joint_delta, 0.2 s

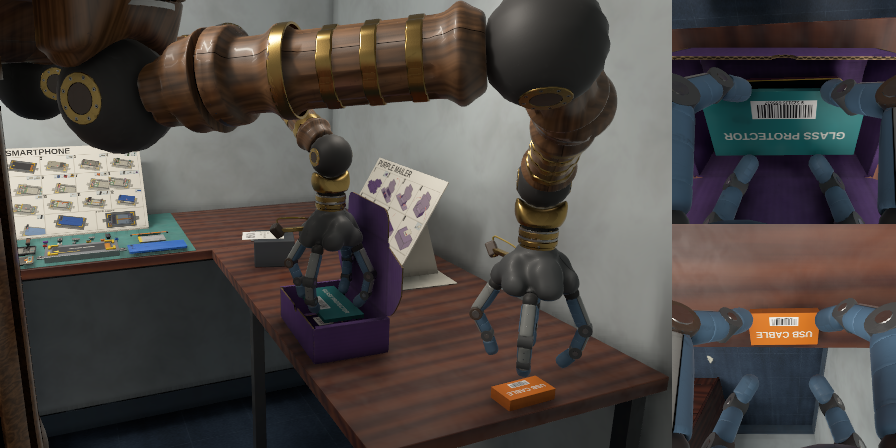R joints 57 99 -116 101 95 -63 97, 668 -389 87, 0 0 -100, 54 -84 0, 90, tips 0 -54 179, 54 0 179, 0 55 179, -55 0 179. L joints 21 101 -117 115 89 -61 31, 546 0 87, 0 0 -100, -50 87 0, 101, tips 0 61 178, 59 4 178, -4 -60 178, -59 -4 178. Torso joints 345. Base. Camera -121 -951 538, 56 79 -25, 81 -58 1

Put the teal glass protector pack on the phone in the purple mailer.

R501501501501501500500501t500500499i500500500m500500500r500500500 L493482481488477512505485t500495499i491496498m504509498r508504498 T499 B500500500
